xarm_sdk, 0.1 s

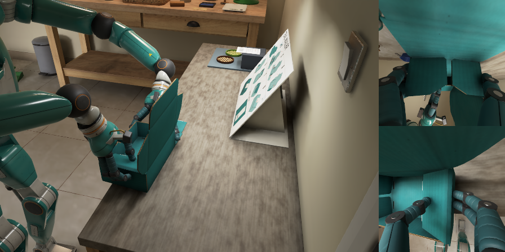R 556 -48 861, 32 23 -92, 1 -97 -24, 41, tips 0 -30 145, 12 29 146, -12 29 146. L 555 139 832, 5 -77 -63, 100 4 2, 126, tips 0 84 141, 12 -65 148, -12 -67 149. Base. Camera 837 -563 1383, -18 80 -57, 97 24 2
right.set_servo_cartesian([555.6, -47.6, 861.2, -165.1, -18.2, -4.3])
right.set_gripper_position(279)
right.move_thumb(0.0, -29.9, 145.3)
right.move_index(11.5, 28.5, 146.2)
right.move_middle(-11.5, 28.6, 146.3)
left.set_servo_cartesian([554.9, 139.3, 832.2, 177.9, 50.8, 90.8])
left.set_gripper_position(850)
left.move_thumb(0.0, 83.9, 140.9)
left.move_index(11.5, -64.8, 147.5)
left.move_middle(-11.5, -67.1, 148.8)
base.move(0.0, 0.0, 0.0)

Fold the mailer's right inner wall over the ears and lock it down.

right.set_servo_cartesian([555.5, -49.2, 859.2, -165.3, -18.2, -4.2])
right.set_gripper_position(178)
right.move_thumb(0.0, -25.2, 144.7)
right.move_index(11.5, 24.7, 145.7)
right.move_middle(-11.5, 24.8, 145.8)
left.set_servo_cartesian([555.1, 139.1, 832.0, 177.9, 50.7, 90.9])
left.set_gripper_position(794)
left.move_thumb(0.0, 66.9, 147.9)
left.move_index(11.5, -52.7, 149.6)
left.move_middle(-11.5, -56.1, 151.8)
